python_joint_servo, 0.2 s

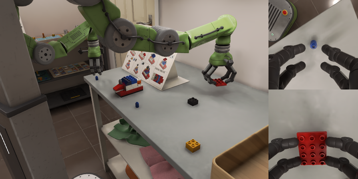R joints 25 30 33 36 139 121 -20, 589 -432 54, 1 0 -100, -70 72 0, 41, tips 18 -30 131, 18 27 130, -18 27 130, -18 -29 131. L joints -1 -35 72 71 127 139 -17, 419 191 53, 0 0 -100, 81 58 0, 28, tips 18 22 147, 18 -22 147, -18 -22 147, -18 22 147. Torso joints 706. Base. Camera -314 -684 469, 69 58 -44, 61 -79 -7
right.servo_j([0.434, 0.517, 0.567, 0.631, 2.424, 2.108, -0.355])
right.gripper.move(0.041)
right.move_thumb(0.018, -0.030, 0.131)
right.move_index(0.018, 0.027, 0.130)
right.move_middle(-0.018, 0.027, 0.130)
right.move_ring(-0.018, -0.029, 0.131)
left.servo_j([-0.014, -0.604, 1.254, 1.246, 2.214, 2.427, -0.292])
left.gripper.move(0.028)
left.move_thumb(0.018, 0.022, 0.147)
left.move_index(0.018, -0.022, 0.147)
left.move_middle(-0.018, -0.022, 0.147)
left.move_ring(-0.018, 0.022, 0.147)
torso.move(0.706)
base.move(0.000, 0.000, 0.000)

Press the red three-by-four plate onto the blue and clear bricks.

right.servo_j([0.404, 0.321, 0.763, 0.722, 2.321, 2.265, -0.457])
right.gripper.move(0.026)
right.move_thumb(0.018, -0.026, 0.129)
right.move_index(0.018, 0.020, 0.128)
right.move_middle(-0.018, 0.019, 0.127)
right.move_ring(-0.018, -0.020, 0.128)
left.servo_j([-0.013, -0.606, 1.255, 1.248, 2.215, 2.427, -0.292])
